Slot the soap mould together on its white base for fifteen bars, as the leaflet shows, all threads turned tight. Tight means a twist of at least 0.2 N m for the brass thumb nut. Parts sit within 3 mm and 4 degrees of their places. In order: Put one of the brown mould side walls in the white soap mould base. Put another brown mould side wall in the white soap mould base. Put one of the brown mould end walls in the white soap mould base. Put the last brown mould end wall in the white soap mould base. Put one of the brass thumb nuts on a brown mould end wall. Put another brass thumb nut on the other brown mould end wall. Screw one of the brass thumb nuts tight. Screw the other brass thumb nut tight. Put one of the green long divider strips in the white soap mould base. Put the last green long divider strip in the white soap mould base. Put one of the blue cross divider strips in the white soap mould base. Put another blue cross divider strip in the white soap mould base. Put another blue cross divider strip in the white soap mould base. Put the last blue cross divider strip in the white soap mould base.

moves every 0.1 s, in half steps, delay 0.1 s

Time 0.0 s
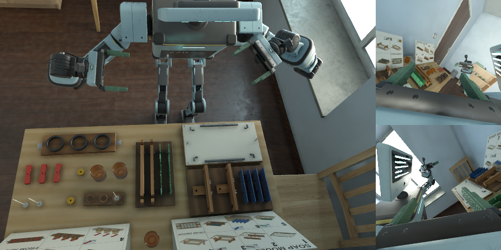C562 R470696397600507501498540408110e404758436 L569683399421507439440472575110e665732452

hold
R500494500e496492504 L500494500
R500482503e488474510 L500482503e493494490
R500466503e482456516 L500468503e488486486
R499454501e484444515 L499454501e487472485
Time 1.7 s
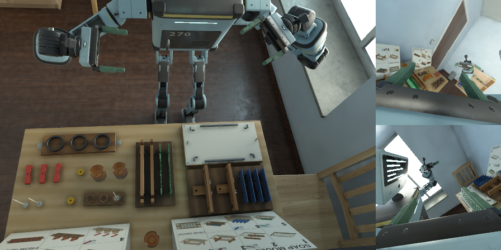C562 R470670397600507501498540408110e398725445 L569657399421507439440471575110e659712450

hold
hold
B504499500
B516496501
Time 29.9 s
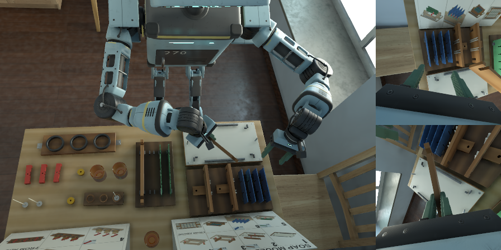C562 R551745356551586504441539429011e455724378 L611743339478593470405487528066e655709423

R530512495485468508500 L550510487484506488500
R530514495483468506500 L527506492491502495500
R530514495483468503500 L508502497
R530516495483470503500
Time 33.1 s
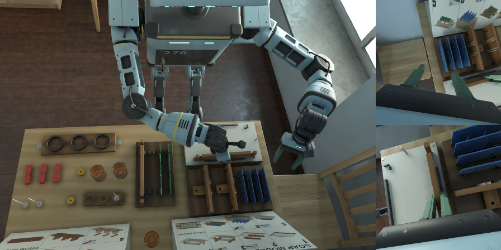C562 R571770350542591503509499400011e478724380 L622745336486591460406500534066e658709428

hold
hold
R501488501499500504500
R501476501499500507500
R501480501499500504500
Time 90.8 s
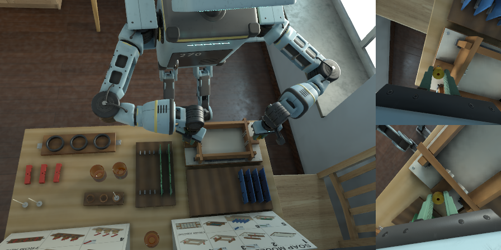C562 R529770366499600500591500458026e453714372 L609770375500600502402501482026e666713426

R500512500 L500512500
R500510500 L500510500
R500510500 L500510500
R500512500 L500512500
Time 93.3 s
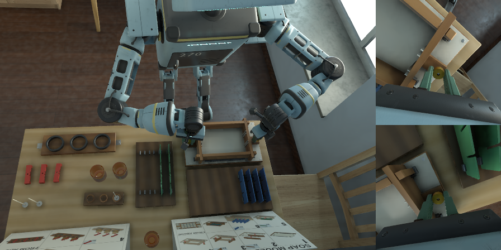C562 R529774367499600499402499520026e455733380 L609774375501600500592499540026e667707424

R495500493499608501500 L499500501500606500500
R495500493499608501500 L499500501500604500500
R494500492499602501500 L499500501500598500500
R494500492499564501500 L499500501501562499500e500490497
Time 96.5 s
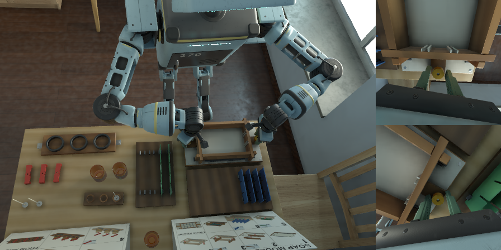C562 R529775366499600499443499418035e453719374 L609774375501600501498499600035e667710425

R500500500500390500500 L500502500500390500500
R500500500501388499500 L500500500500390500500
R500500500500388500500e500478494 L500500500501388499500
R500500500500390500500 L500500500501390499500
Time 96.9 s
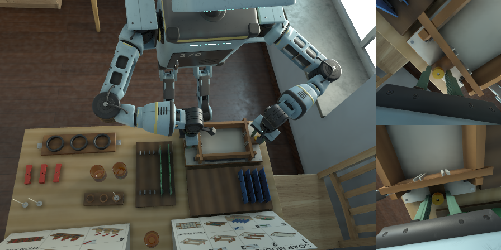C562 R529775366500600499523499403035e453716373 L609774375500600502425499566035e667712425

R501500501500390500500 L499500501499390499500
R500500503501390499500 L500500500499388499500e500508503
R500498500500388500500 L500500500500388500500
R500500500500388500500 L500500500500390500500
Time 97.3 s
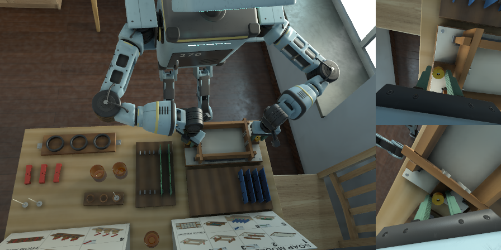C562 R529774366500600500587500451035e453712372 L609774375500600501401500487035e666714426

R500500500500390500500 L500502500500390500500
R500500500500388500500e503480494 L499500499500388500500e499508501
R500502500500390500500 L500500500501390499500
R500500500500390500500 L500498500500390500500
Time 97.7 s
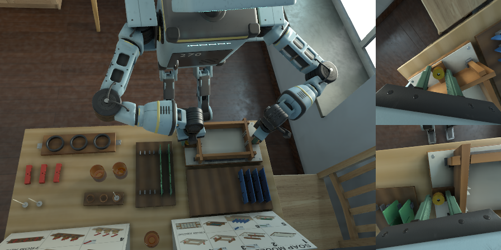C562 R529775366499600499595501532035e454708371 L609774375500600501443500418035e666717427

R499500501500390500500 L500500500500390500500
R500498500500418500500 L500502500500418500500
R500498500501462501500 L500502500500462500500
L500500500
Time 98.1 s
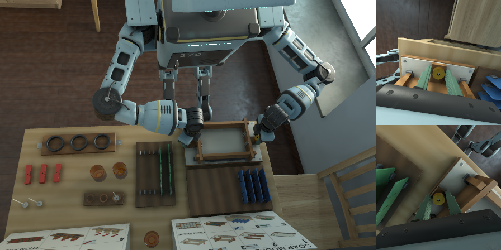C562 R529774366499600499553501584035e454706370 L609774375500600500507500400035e666719428

hold
R500500500500502500465 L500500500500502500465
L500500500
hold
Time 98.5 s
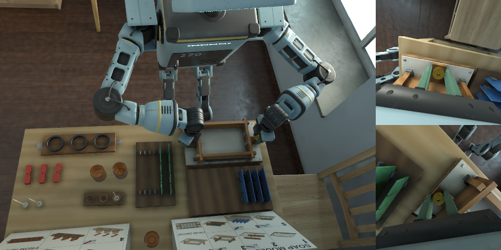C562 R529774366498600500553501585026e454706370 L609774375500600500507500400027e666720428

hold
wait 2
R500500500500546500500 L500500500501546499500
R500500500500592500500 L500500500500592500500e503482494
R501500499500610500500 L500500500500610500500
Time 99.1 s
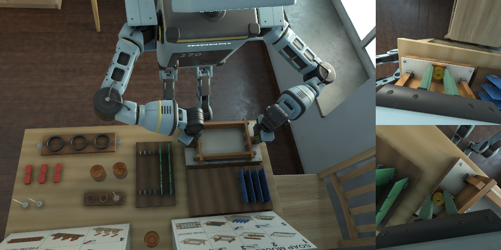C562 R529774366498600500564501577026e454706370 L609774375500600501494501400026e665719427

R501500499500610500500e497508503 L500500500500610500500
R501500499499612501500 L500500500500610500500
R500500497499612501500 L500500500500612500500
R500500497500610500500 L500500500500610500500
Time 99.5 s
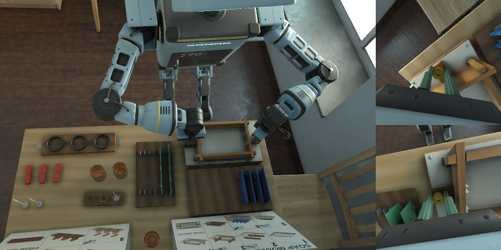C562 R529774366499600500600501504026e454709371 L609774375500600501422501437026e666716426

R500500497500610500500 L500500500500610500500
R500500497499610501500 L500500500501610501500e501484496
R500500497499610501500 L500500500501610501500
R500500497499610501500 L500500500500612500500
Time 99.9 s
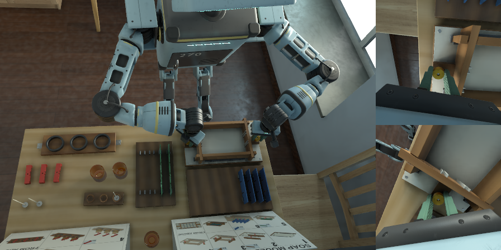C562 R529774366500600500570500429026e453712372 L609774375500600501401500516026e666713426

R500500497500612500500 L500500500500612500500
R500498497500610500500e499512501 L500500500501610501500
R500498497499612501500 L500498500501610501500e503486497
R500498497499612501500 L500498500501610501500
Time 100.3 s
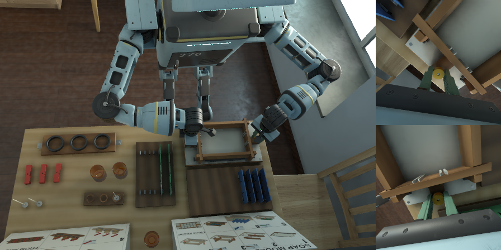C562 R529775366500600499495499400026e453716373 L609774375501600501446499584026e666712425

R500498497500610500500 L499498501501610501500
R498498496500610500500 L499498501500610500500
R498498496500612500500 L499498501501612501500e501486496
R498498496500612500500 L499498501501612501500
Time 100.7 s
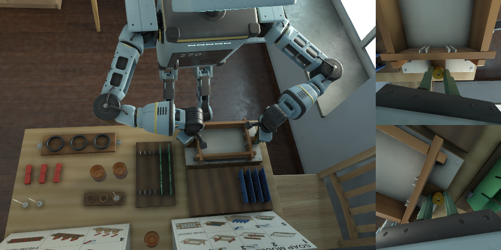C562 R529775366499600499422499437026e453720374 L609774375501600501526499597026e667709425

R498498496499604501500 L499498501500604500500
R498498496499580501500 L499498501500578500500
R498498496500554500500 L499498501501552501500
R498498496500540500500 L499498501500540500500
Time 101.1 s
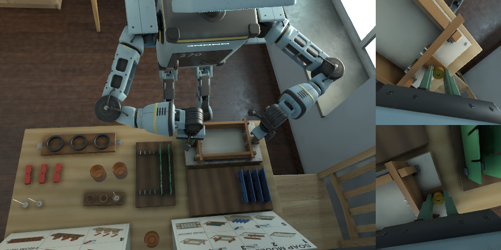C562 R529775366499600499400499506026e453725376 L609774375501600500584499554026e667707424

R498498496499536501500 L499498501500538500500
R498498496499536501500e500498500 L499498501501536501500
R498498496499542501500 L499498501501542501500
R498498496499568501500 L499498501500568500500
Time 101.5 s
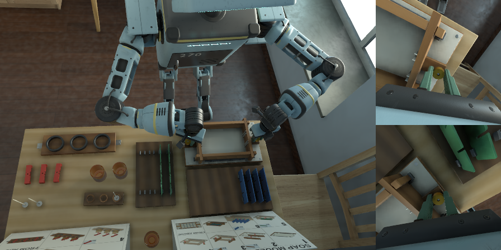C562 R529775366499600500406499534026e454726376 L609774375501600500596499527026e667707424

R498498496499596501500 L499498501500596500500e500486497
R498498496499608501500 L499498501500608500500
R498498496500602500500 L499498501500602500500
R498498496500566500500 L499498501500564500500
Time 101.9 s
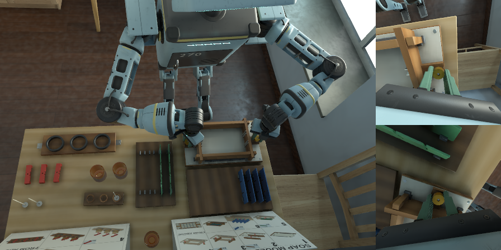C562 R529775366499600499445500584026e454730378 L609774375501600500593499464026e667705424

L499498501501522499500
hold
hold
R500500500500500500500
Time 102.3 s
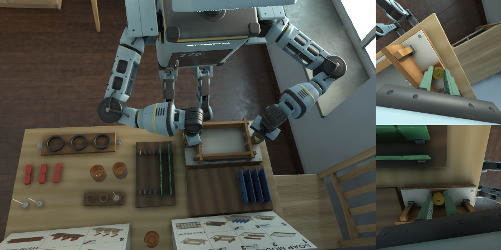C562 R529775366499600500472500596026e455732379 L609774375501600500579500439026e667704424

hold
hold
hold
R500500500500500500500
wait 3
R500500500500500500510 L500498500500500500510
R500500500500500500509 L500498500500500500509
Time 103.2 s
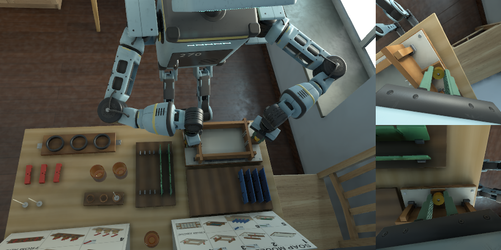C562 R529775366499600500472500596026e455732379 L609774375501600500579500439026e667704424

L500498500500498500500
R499500499500470500500 L500500500500470500500
R498498496499424501500 L500500500500426500500
R500498497500398500500 L500500500500398500500
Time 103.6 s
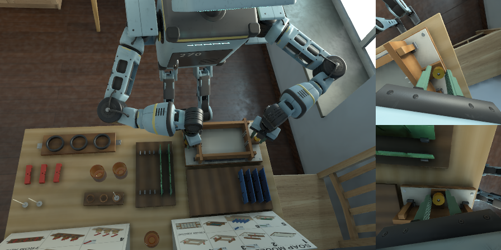C562 R529775366499600499456500590035e455732379 L609774375501600500588500453035e667705424

R500498500500392500500 L500500500500390500500
R500500500500390500500 L500500500500390500500e500504500
R500500500500388500500 L500500500500388500500
R500500500500390500500 L500500500500390500500
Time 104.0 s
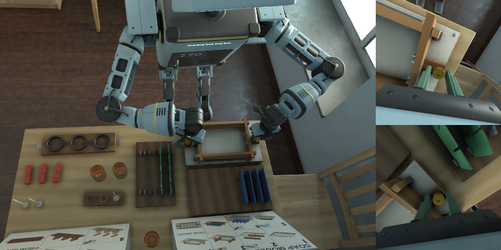C562 R529775366498600499404499529035e454727376 L609774375501600500594499533035e667707424

R500498500500390500500 L501500501500390500500
R500498500500390500500e494472492 L500500500500390500500
R500500500500388500500 L500500500500390500500
R501500501501390499500 L500500500500390500500
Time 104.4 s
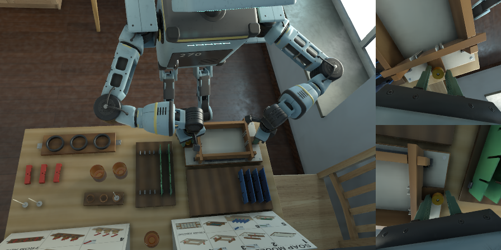C562 R529774366499600499414498448035e453721374 L609774375501600501539499592035e667709425

R501502501501390499500 L500502500500390500500e499508501
R500500500500390500500 L500500500500390500500
R500500500500388500500 L500500500500388500500
R500500500501388499500 L500500500501388499500
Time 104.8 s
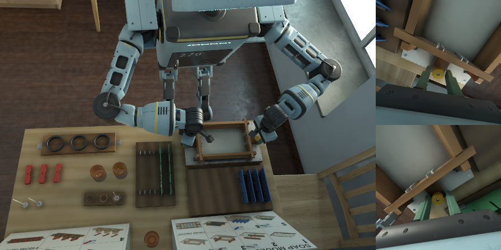C562 R529774366499600499481499402035e453717373 L609774375500600501457499590035e667711425

R500500500500390500500 L500498500501390499500e500506500
R500500500500390500500e501476493 L499500501500390500500
R500500503500390500500 L500500500499390499500
R500498500501390499500 L500500500499390499500
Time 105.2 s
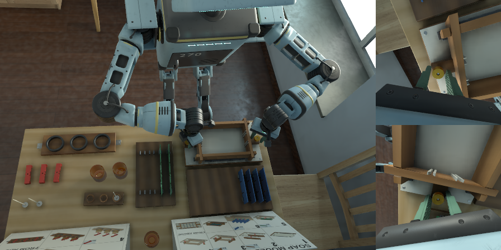C562 R529774366499600499560500420035e453713372 L609774375500600501404499529035e666713426

R500500500501390499500 L500502500500390500500
R500500500500388500500 L500500500500388500500
R500500500500390500500 L500500500500388500500e499508501
R500500500500390500500 L500500500500390500500
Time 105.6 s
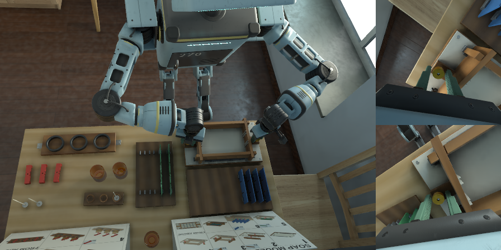C562 R529774366499600500600501491035e453710371 L609774376500600501414500448035e666716427

R500500500500388500500 L501498499501390499500
R501500501500388500500e504480496 L500500500501390499500
R500500500500390500500 L500502500500390500500
R500500500500420500500 L500500500500418500500
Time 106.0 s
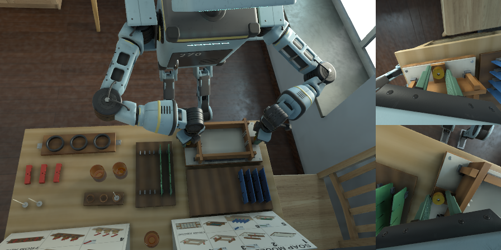C562 R529774366499600500573501568035e454706370 L609774375500600501481501402035e666718427

R500502500500464500500 L500502500500462500500
hold
hold
R500500500500500500465 L500500500500502500465
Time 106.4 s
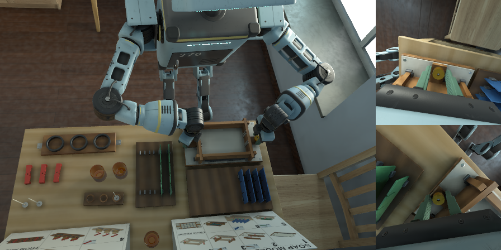C562 R529775366499600499553501585035e454705370 L609774375500600501508501400035e665720428

hold
hold
hold
R500500500500512500500 L500500500500510500500
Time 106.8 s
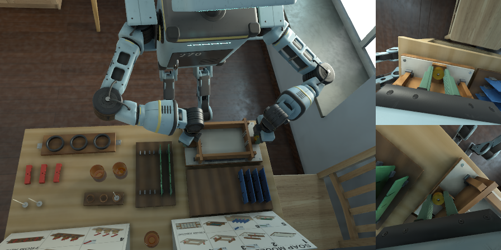C562 R529775366499600499553501585026e454705370 L609774375500600501507501400026e665720428

R500500500500552500500 L500500500500550500500
R500500500500590500500 L500500500500592500500e504484496
R500500500500606500500 L500500500500608500500
R500500500500610500500 L499500501500610500500
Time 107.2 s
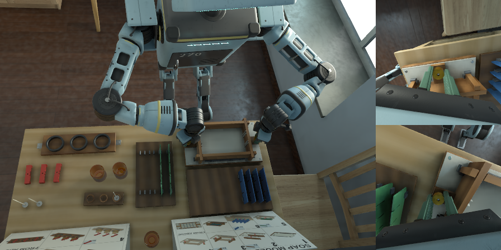C562 R529775366499600500585501552026e454707370 L609774375500600501461501408026e666718427

R500500500500610500500e497508503 L499500501500610500500
R500500500500610500500 L499500501500610500500
R500498500500610500500 L499500501500610500500
R500498500500612500500 L499500501501610501500
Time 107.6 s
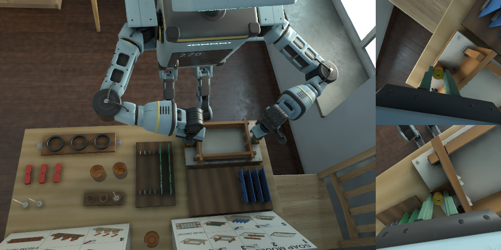C562 R529775366499600500596500472026e453709371 L609774375500600501406501467026e666716427

R500498500500610500500 L499500501501610501500e503484494
R499498499500610500500 L499500501500610500500
R500498497500610500500 L499500501500610500500
R500498497500612500500e499510504 L499500501501612501500
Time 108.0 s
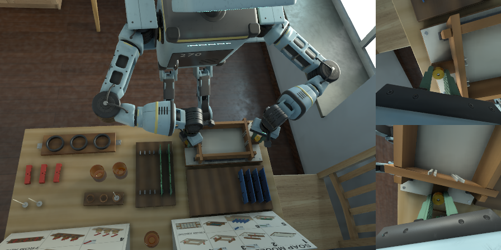C562 R529775366500600499543500410026e453714372 L609774375501600501412500547026e666713426

R500498497500612500500 L499498501501612501500
R500498497500612500500 L499498501501610501500
R500498497500610500500 L500498500501610501500
R500498497500610500500 L500498500501612501500e503486497
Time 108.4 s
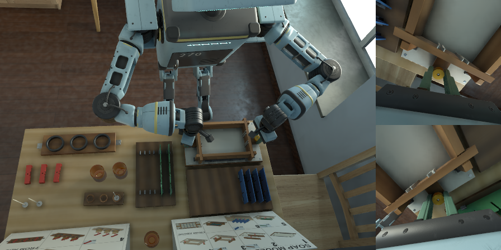C562 R529775366500600499462499408026e453717373 L609774375501600501476499597026e666711425

R500498497500612500500 L500498500501610501500
R498498496500612500500 L500498500501610501500
R498498496500612500500e500514506 L500498500500612500500
R498498496500612500500 L500498500500612500500
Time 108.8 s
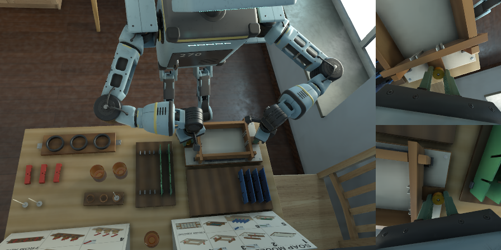C562 R529775366499600499406499466026e453722375 L609774375501600501556499583026e667709425

R498498496500612500500 L500498500500610500500e500486497
R498496496500610500500 L500498500500610500500
R498496496500610500500 L500498500500612500500
R497496494499610501500 L500498500500610500500
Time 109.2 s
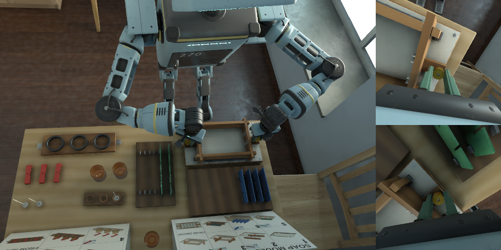C562 R529775366499600499412499547026e454726377 L609774375501600500599499513026e667707424

R497496494499612501500 L500498500500610500500
R497496494500602500500 L500498500500600500500e500486497
R497496494500560500500 L499498501500560500500
R497496494499520501500
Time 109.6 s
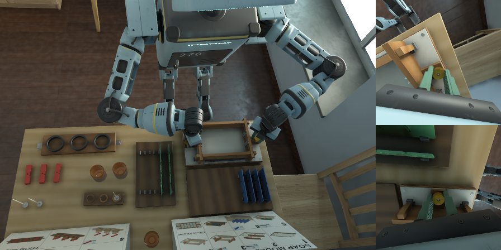C562 R529775366499600500468500595026e455732379 L609774375501600500581500442026e667705424

hold
hold
R500500500500500500500
hold
hold
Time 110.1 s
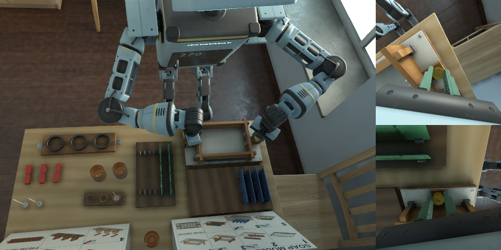C562 R529775366499600499472500596026e455733380 L609774375501600500579500439026e667704424

hold
R500500500500498500510 L500498500500500500510
R500500500500500500509 L500498500500500500509
R500500500500500500500
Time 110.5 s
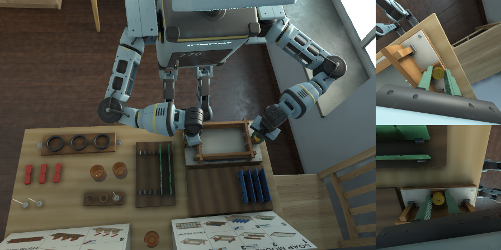C562 R529775366499600499472500596036e455733379 L609774375500600500579500439036e667704424

L500500500
R500500500500494500500 L500500500500494500500
R499498499500458500500 L500500500500458500500
R497498497499414501500 L500500500500416500500
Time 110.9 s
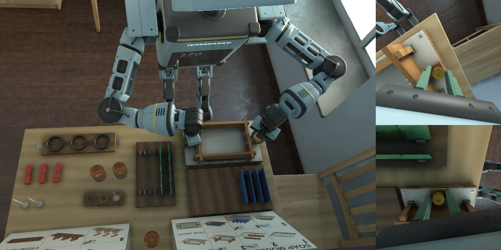C562 R529775366499600499466500594035e455733379 L609774375500600500583500444035e667704424

R498498496499394501500 L500500500500394500500
R500498500500390500500 L500500500500388500500
R500498500500390500500 L500500500500390500500e499504499
R500500500500388500500 L500500500500390500500
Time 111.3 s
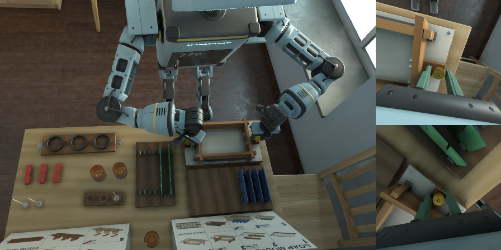C562 R529775366499600499410499543035e454728377 L609774375501600500598499519035e667707424

R500500500500388500500 L500500500500390500500
R500500500500390500500 L500500500500390500500
R501500501500390500500e497472492 L500500500500388500500
R500500500500390500500 L500500500500390500500
